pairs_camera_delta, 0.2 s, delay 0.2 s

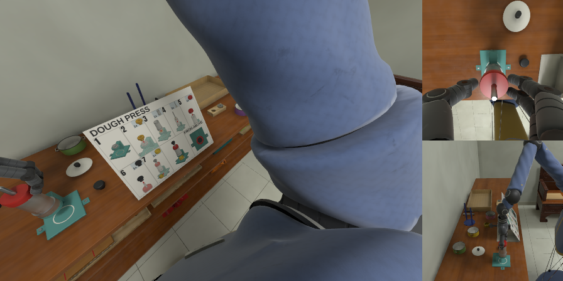R -526 144 374, 0 69 73, 76 -47 45, 59, tips 0 -41 177, 15 40 178, -15 40 178. Base. Camera 1354, 0 -69 -73

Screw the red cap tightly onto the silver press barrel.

position x=+1 y=+0 z=+0 rotation rx=-0.1 ry=-26.9 rz=-28.3 grip=-8 thumb thumb_x=+0 thumb_y=+5 thumb_z=+0 index index_x=+0 index_y=-4 index_z=+0 middle middle_x=+0 middle_y=-4 middle_z=+0
